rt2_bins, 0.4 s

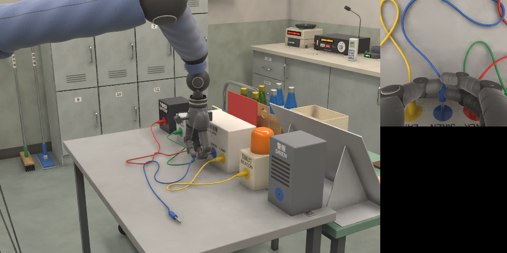R 778 -253 42, -1 0 -100, 8 100 0, 0, tips 0 -14 160, 15 4 161, -15 12 161. Camera 87 -1568 620, 43 85 -30, 89 -46 -2

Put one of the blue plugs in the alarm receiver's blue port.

0 130 129 129 128 128 128 255 128 128 128 128 128 128 128 128 128
